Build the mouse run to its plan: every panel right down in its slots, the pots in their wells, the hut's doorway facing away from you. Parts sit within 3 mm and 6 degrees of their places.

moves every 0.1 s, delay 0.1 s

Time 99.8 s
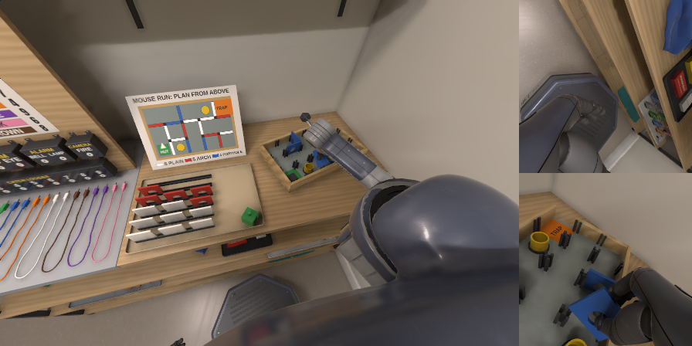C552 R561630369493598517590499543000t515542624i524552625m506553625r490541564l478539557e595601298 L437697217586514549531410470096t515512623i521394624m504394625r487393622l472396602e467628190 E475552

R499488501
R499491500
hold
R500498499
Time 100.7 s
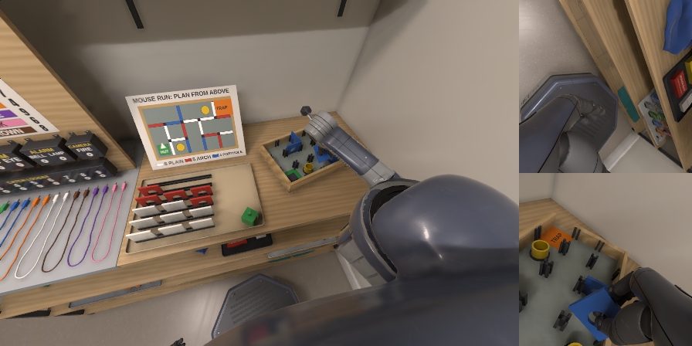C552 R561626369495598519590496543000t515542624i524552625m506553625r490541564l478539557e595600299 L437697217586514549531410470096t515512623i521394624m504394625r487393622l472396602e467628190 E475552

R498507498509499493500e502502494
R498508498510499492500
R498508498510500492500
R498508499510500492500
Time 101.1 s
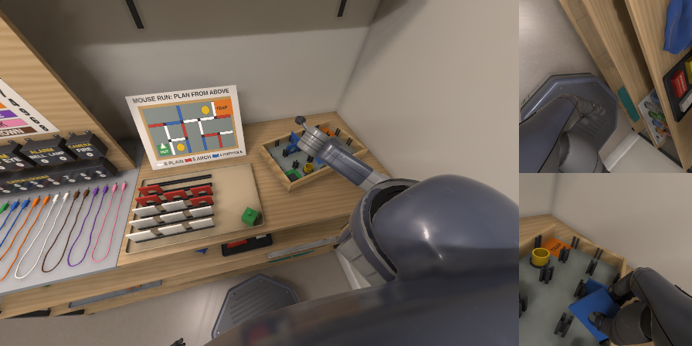C552 R560629369505595532589481542000t515542624i524552625m506553625r490541564l478539557e596602296 L437697217586514549531410470096t515512623i521394624m504394625r487393622l472396602e467628190 E475552

R498508499510499492500
R499507498508499494500
R499504498506500496500
R500502499
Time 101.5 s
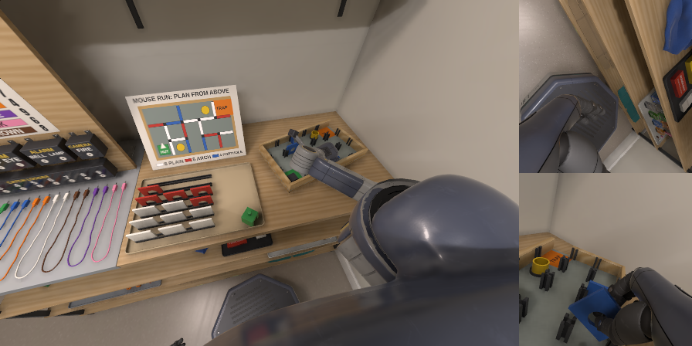C552 R560632370514588545585466539000t515542624i524552625m506553625r490541564l478539557e595603295 L437697217586514549531410470096t515512623i521394624m504394625r487393622l472396602e467628190 E475552

hold
hold
hold
R500502499
R500505499
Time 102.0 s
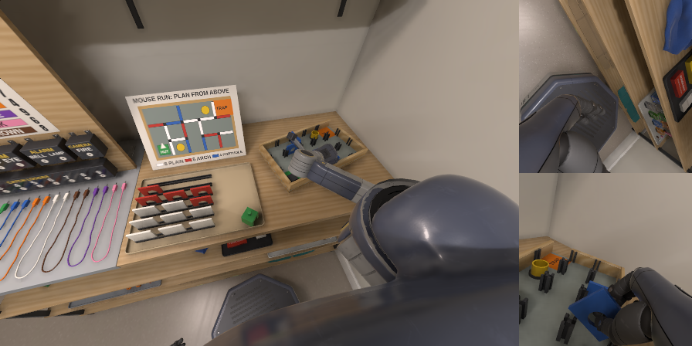C552 R560633370515588546585465539000t515542624i524552625m506553625r490541564l478539557e595603294 L437697217586514549531410470096t515512623i521394624m504394625r487393622l472396602e467628190 E475552

R500506499e500499501
R500505499
R500504499
R500504499
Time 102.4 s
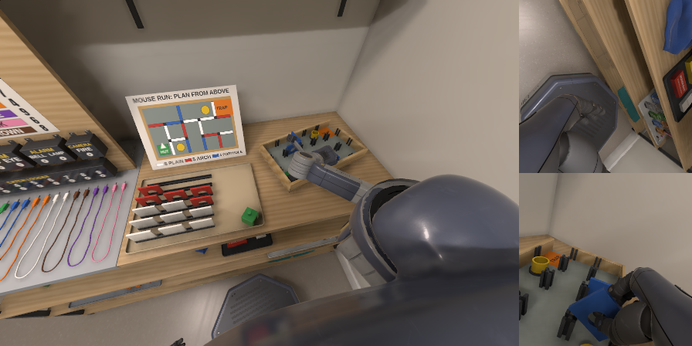C552 R560635370515588546585465539000t515542624i524552625m506553625r490541564l478539557e595603294 L437697217586514549531410470096t515512623i521394624m504394625r487393622l472396602e467628190 E475552

R500503499
R500503499
hold
hold
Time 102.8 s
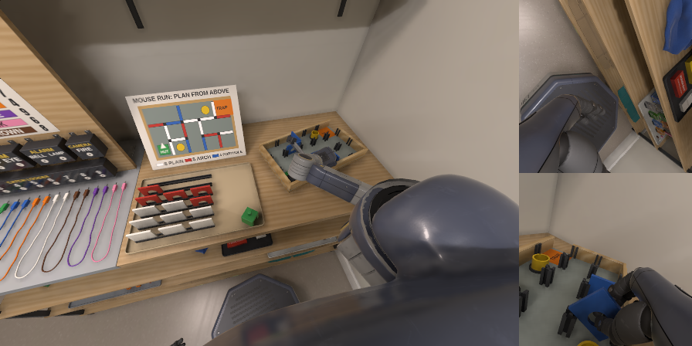C552 R560637370515588546585465539000t515542624i524552625m506553625r490541564l478539557e595604294 L437697217586514549531410470096t515512623i521394624m504394625r487393622l472396602e467628190 E475552

hold
Rt500501500i500499500m500501500
Rt500495500i500505500m500505500r500499501l501500501
Rt500489500i501507500m500509500r500500502l500500502
Rt500488500i500511500m500510500
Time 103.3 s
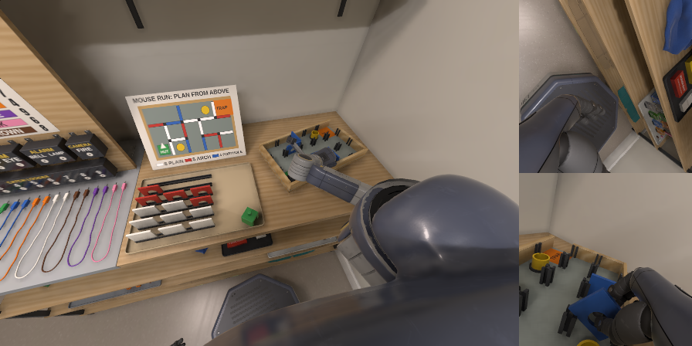C552 R560637370515588546585466539001t515540624i524555625m506556625r490540564l479539558e595604294 L437697217586514549531410470096t515512623i521394624m504394625r487393622l472396602e467628190 E475552

Rr500500501
hold
hold
hold
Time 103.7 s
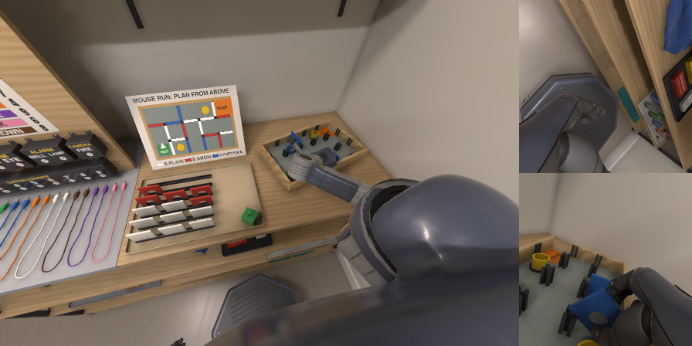C552 R560637370515588546585466539020t515529624i524564625m506565625r491540566l478539559e595604294 L437697217586514549531410470096t515512623i521394624m504394625r487393622l472396602e467628190 E475552

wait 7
R500498499499499503500
R501496498498498506500
R503494498497498509500
R503493498497498511500
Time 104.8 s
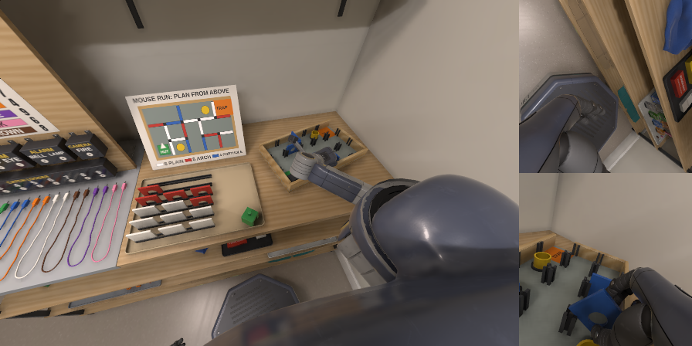C552 R560636369508589544587472541020t515529624i524564625m506565625r491540566l478539559e597604291 L437697217586514549531410470096t515512623i521394624m504394625r487393622l472396602e467628190 E475552

R503493497497497512500
R502494497497497512500e508496486
R502494497497497512500
R502494498497497510500
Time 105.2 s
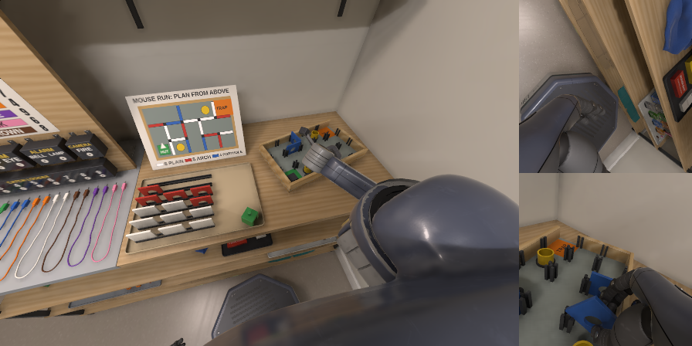C552 R561634368488592538588492547020t515529624i524564625m506565625r491540566l478539559e600603285 L437697217586514549531410470096t515512623i521394624m504394625r487393622l472396602e467628190 E475552

R502495498498498507500
R501497499499499504500
hold
R500499499
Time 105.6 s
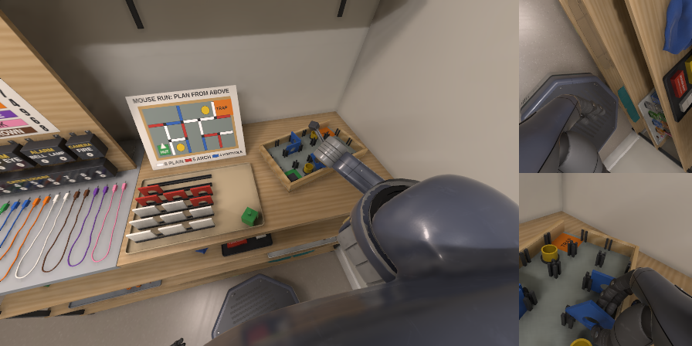C552 R561632368481591536587499548020t515529624i524564625m506565625r491540566l478539559e601603282 L437697217586514549531410470096t515512623i521394624m504394625r487393622l472396602e467628190 E475552

hold
hold
Re505492503
Re512478508
Re516468511
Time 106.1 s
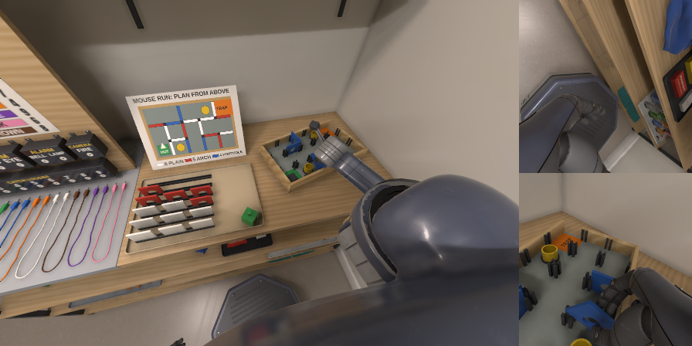C552 R561632368481591536588499548020t515529624i524564625m506565625r491540566l478539559e604598284 L437697217586514549531410470096t515512623i521394624m504394625r487393622l472396602e467628190 E475552

R500500499e515464513
Re513462513
R499499499499500501500e510461514
Re507461514
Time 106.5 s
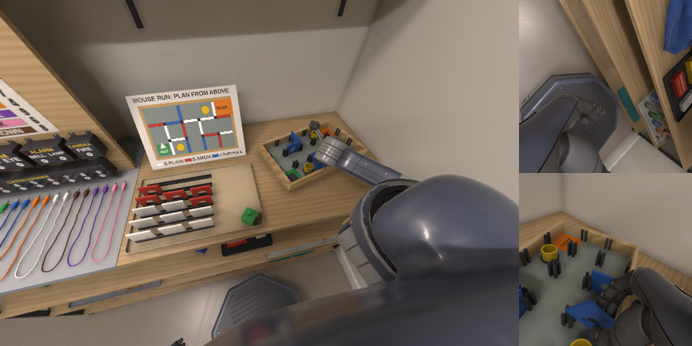C552 R561632368481591536588499548020t515529624i524564625m506565625r491540566l478539559e609582290 L437697217586514549531410470096t515512623i521394624m504394625r487393622l472396602e467628190 E475552

R500500499500500500500e504462514
Re501461515
Re499463514
hold
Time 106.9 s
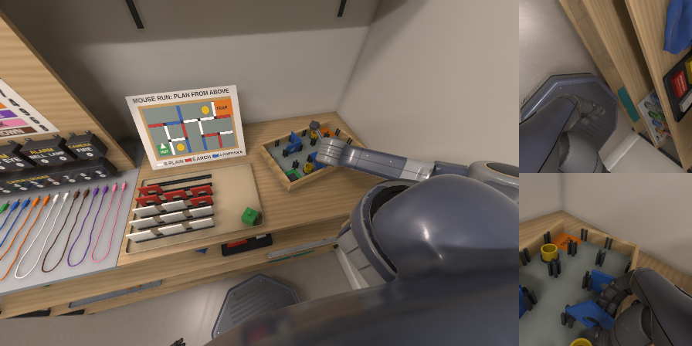C552 R561632368481591536588500548020t515529624i524564625m506565625r491540566l478539559e610565296 L437696217586514549531410470096t515512623i521394624m504394625r487393622l472396602e467628190 E475552

hold
hold
Rm500499500
R500499499502500501500t500504500i500495500m500495500
R500499499504500502500
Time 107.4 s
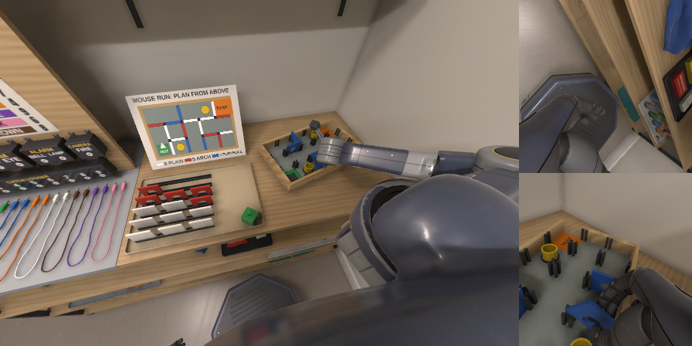C552 R561632368480591537588500548018t515530624i524563625m506563625r491540566l478539559e610564296 L437696217586514549531410470096t515512623i521394624m504394625r487393622l472396602e467627190 E475552

R500499498505500503500t500504500i500495500m500495500
R501499498505500503500t500503500i500495500m500495500e503503491
Rt500503500i500495500m500495500
Rt499503500i500495500m500495500
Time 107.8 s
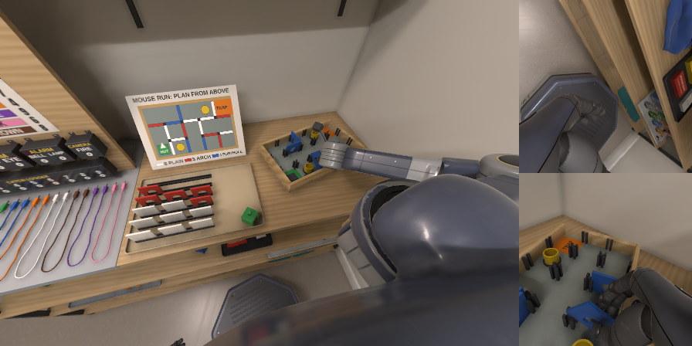C552 R561632368477588542588500548008t516534624i524557626m506557625r491540566l478539559e611566292 L437696217586514549531410470096t515512623i521394624m504394625r487393622l472396602e467627190 E475552

Rt499504500i500494500m500495500
Rt499500500i500498500m500499500
Rt500501499m500500499r500500499
Rt501502499l501500499
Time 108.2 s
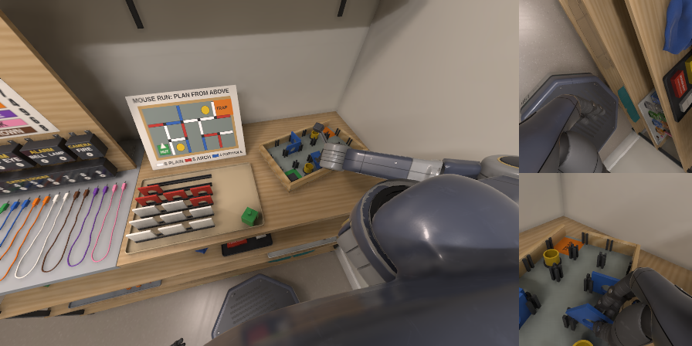C552 R561632368477588542588500548004t515534625i524553626m506554626r491540566l478539559e611566292 L437697217586514549531410470096t515512623i521394624m504394625r487393622l472396602e467628190 E475552

Rt501504499i499499499m500498499r500500498
R500498499i499498499
R500493499l500500499
R500487499
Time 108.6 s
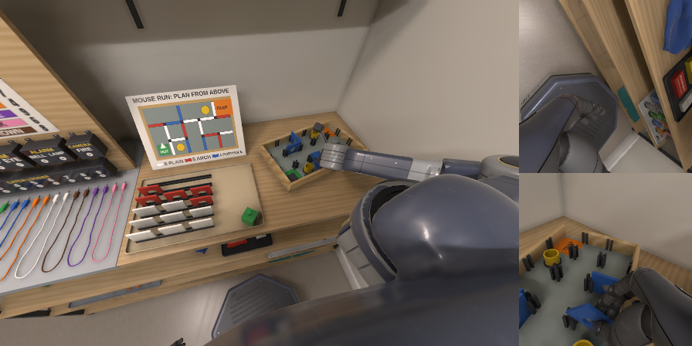C552 R561632368477588542588500548004t515535624i524554626m506554625r491540564l479539558e611565292 L437697217586514549531410470096t515512623i521394624m504394625r487393622l472396602e467628190 E475552

R499480499
R499476499e502482499
R499478500498500498500e498481504
R498484501494500497500e496483510
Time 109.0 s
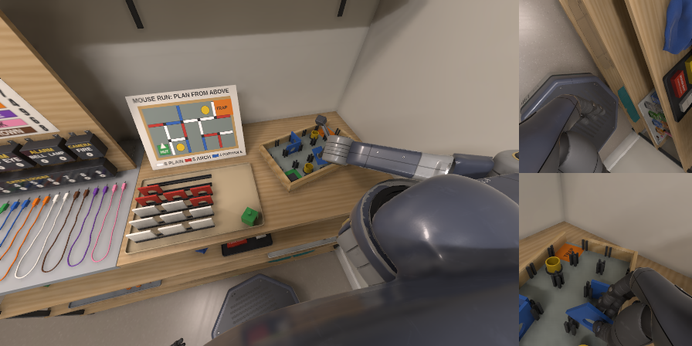C552 R561623368477588542588500548003t515535624i524554626m506554625r491540564l479539557e612559292 L437697217586514549531410470096t515512623i521394624m504394625r487393622l472396602e467628190 E475552

R498493503490500495500
R498499504487500493500
R497502504486500492500
R497502504486500492500
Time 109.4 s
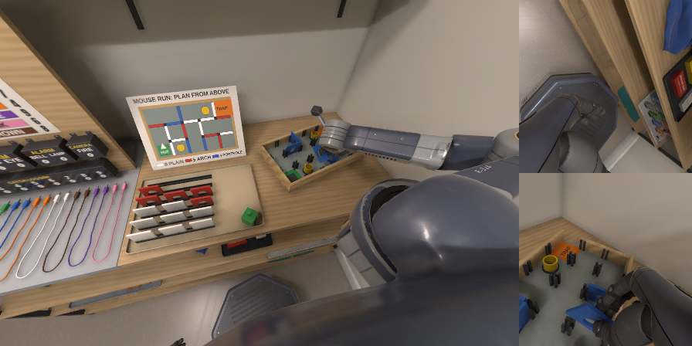C552 R561622369485595527588500548003t515535624i524554626m506554625r491540564l479539557e607554302 L437697217586514549531410470096t515512623i521394624m504394625r487393622l472396602e466628190 E475552

R497503504486500493500e484491524
R497503503486500493500e483491523
R498502503486500492500
R498502504486500492500
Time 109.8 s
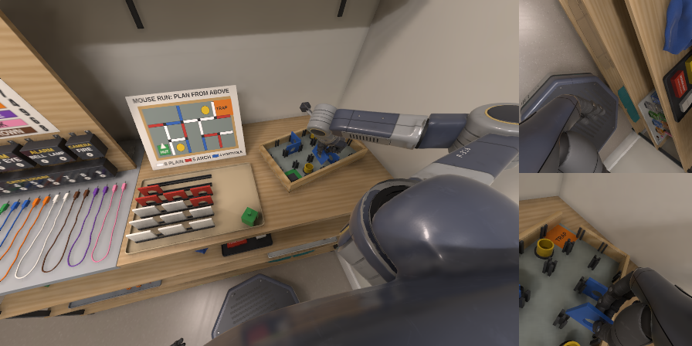C552 R560623370496600506588500548003t515535624i524554626m506554625r491540564l479539557e599551312 L437697217586514549531410471096t515512623i521394624m504394625r487393622l472396602e467628190 E475552

R498502503489500494500
R498501501492500496500
hold
R499499499499500499500
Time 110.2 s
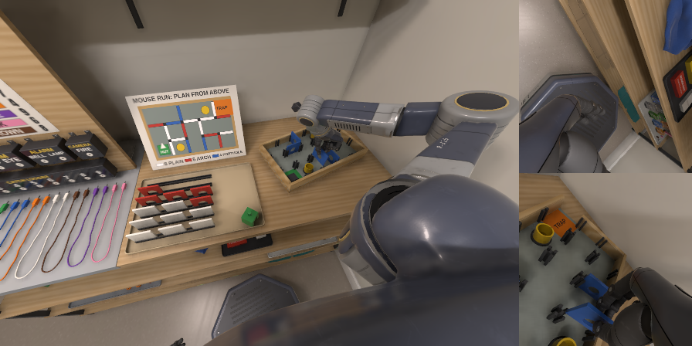C552 R560624371505599491588500548003t515535624i524554626m506554625r491540564l479539557e594551317 L437697217586514549531410471096t515512623i521394624m504394625r487393622l472396602e467628190 E475552

hold
hold
R502501498502500502500
R503502497504499504500
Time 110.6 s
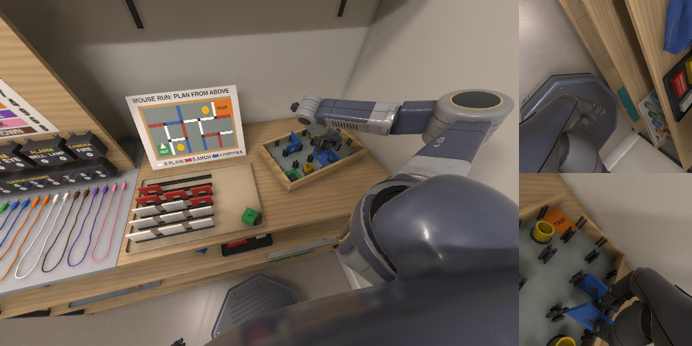C552 R560624371504600491588501548003t515535624i524554626m506554625r491540564l479539557e594551317 L437697217586514549531410471096t515512623i521394624m504394625r487393622l472396602e467628190 E475552

R503503497504500504500
R501504498502500502500
R500504499
R500504499501500500500
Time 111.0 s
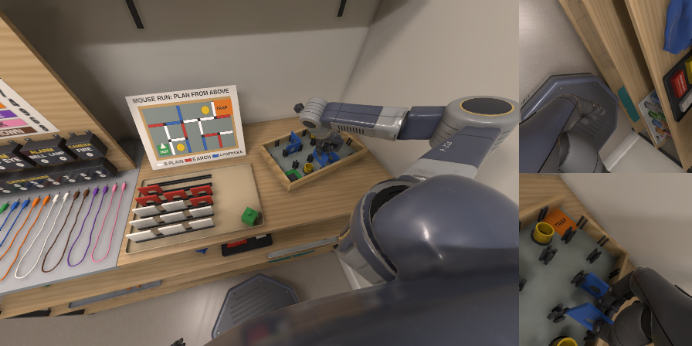C552 R560626371501600495587502548003t515535624i524554626m506554625r491540564l479539557e596553315 L437697217586514549531410470096t515512623i521394624m504394625r487393622l472396602e467628190 E475552

R500502498
R501500497499500499500e500497500
R500500498497500499500e497496503
R499500500497500498500
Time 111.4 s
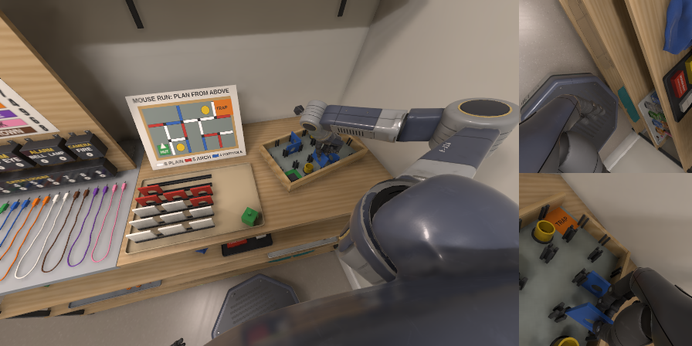C552 R561627370501600494587502548003t515535624i524554626m506554625r491540564l479539557e596552315 L437697217586514549531410470096t515512623i521394624m504394625r487393622l472396602e467628190 E475552

R499502501497500498500
R499505500497500498500
R499507500498500499500
R499508501498500499500
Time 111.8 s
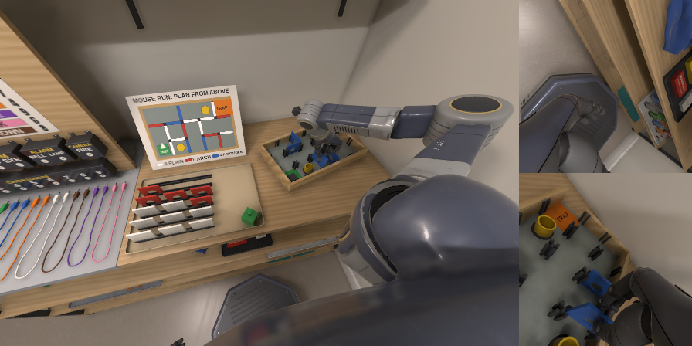C552 R560629370504599489588502548003t515535624i524554626m506554625r491540564l479539557e594554318 L437697217586514549531410471096t515512623i521394624m504394625r487393622l472396602e467628190 E475552

R499510500
R499511500499500499500
R499510500
R500510499
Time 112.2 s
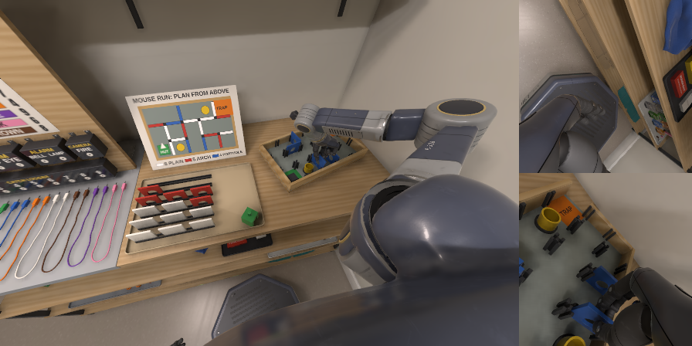C552 R560634371505599487588502548003t515535624i524554626m506554625r491540564l479539557e592557319 L437697217586514549531410471096t515512623i521394624m504394625r487393622l472396602e467628190 E475552

R500507499
R500504499
hold
hold
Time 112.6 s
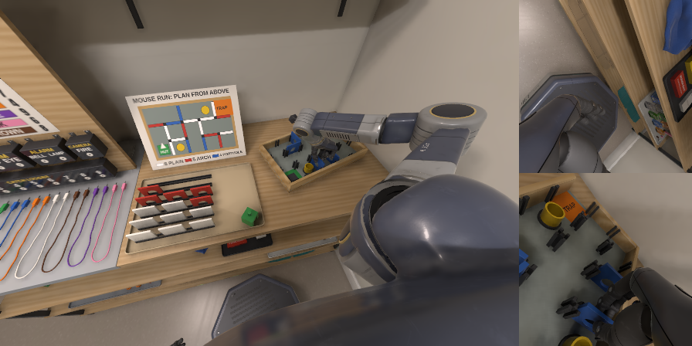C552 R560636371505599487588502548004t515535625i524554626m506554625r491540564l479539557e592558320 L437697217586514549531410470096t515512623i521394624m504394625r487393622l472396602e467628190 E475552

hold
Rt500502500i500499500m500499500
Rt501500500i500501500m500500501
Rt500499500i500502500m500502500
Rt500497500i500503500m500503500
R500500499t500496500i500504500m500504499
Rt500496500i500507500m500507500r500500501l500500501
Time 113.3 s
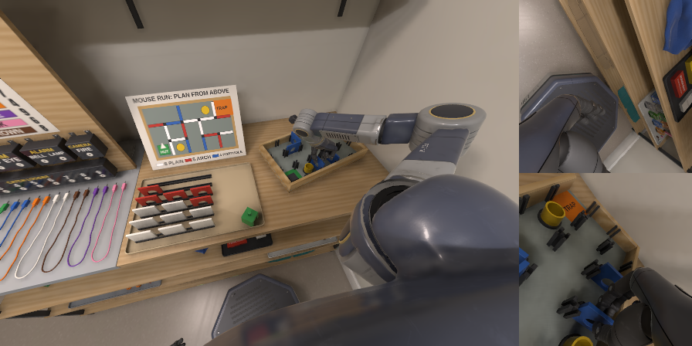C552 R560637371505599487588502548009t515532625i524557626m506557625r491540564l479539557e592558320 L437697217586514549531410470096t515512623i521394624m504394625r487393622l472396602e467628190 E475552

Rt500499500
Rr500500502l500500501
Rl500500501
hold
R500494498
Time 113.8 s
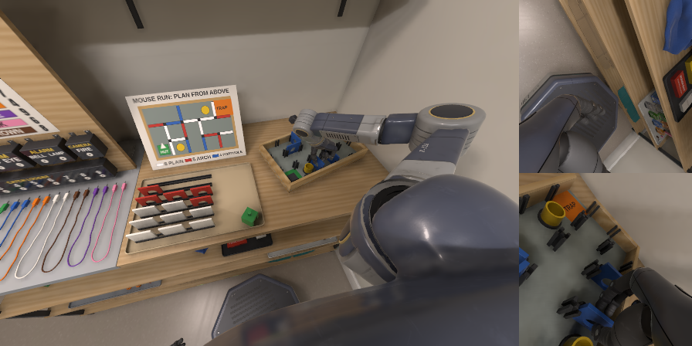C552 R560637371505599487588502548016t515531625i524562626m506562625r491540566l479539559e592559320 L437697217586514549531410471096t515512623i521394624m504394625r487393622l472396602e467628190 E475552

R500486498e500488499
R499479499
R497476499
R489480496500497501500
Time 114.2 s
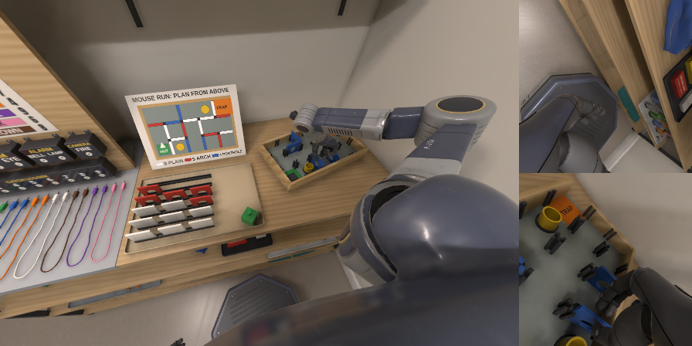C552 R560629371505599487588502548016t515531625i524562626m506562626r491540566l479539559e592553319 L437696217586514549531410471096t515512623i521394624m504394625r487393622l472396602e467627190 E475552

R476490493501494502500
R459497490501491503500e488500511
R445500488502488503500e479503518
R437500486502486503500e473504521
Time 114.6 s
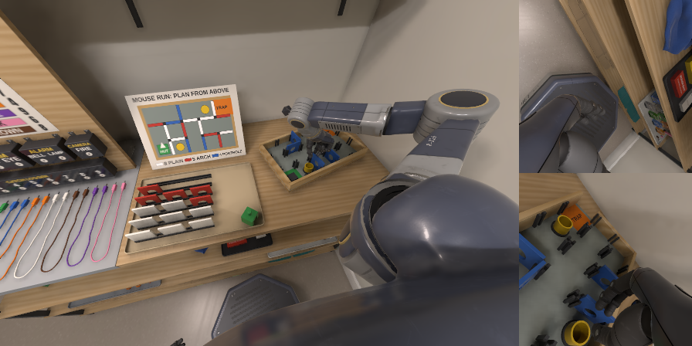C552 R546627368503599489582504557016t515531625i524562626m506562626r491540566l479539559e587553323 L437696217586514549531410470096t515512623i521394624m504394625r487393622l472396602e466627190 E475552

R435499485502486504500e470506521
R436499485502486504500e467505520
R436500485502485504500e462505520
R436499485502485504500e459506518
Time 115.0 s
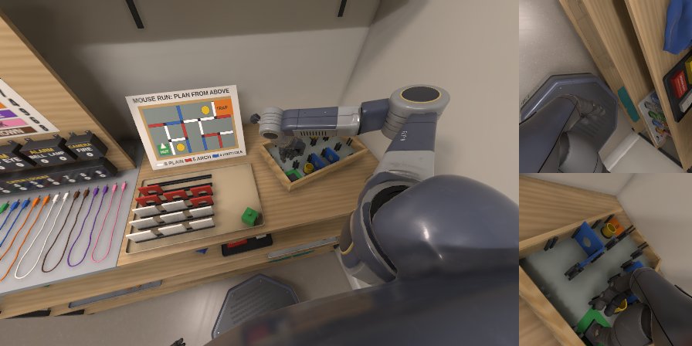C552 R518626362500600493567505574016t515531625i524562626m506562626r491540566l479539559e572555332 L437696217586514549531410471096t515512623i521394624m504394625r487393622l472396602e467627190 E475552

R436499485502486504500e456506516
R436500485502486504500e455506513
R436499486502485504500e456506510
R436500486502485504500e454506506 Le501503499
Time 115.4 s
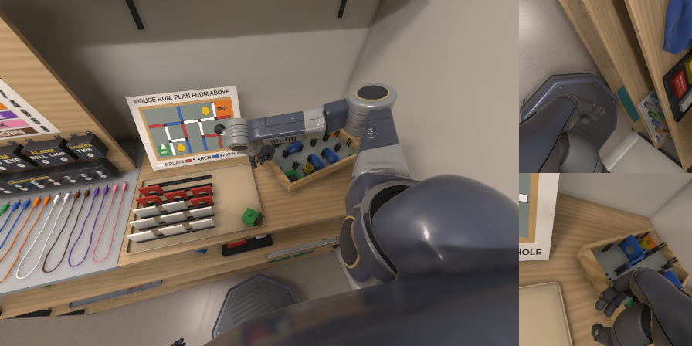C552 R490628355496600495549506587016t515531625i524562626m506562626r491540566l479539559e552559338 L437698217586514549531410470096t515512623i521394624m504394625r487393622l472396602e467628190 E475552

R436499486502486504500e453504503
R436499485502486505500e454504500
R437499485502485505500e455504497
R437500486502485504500e455504494
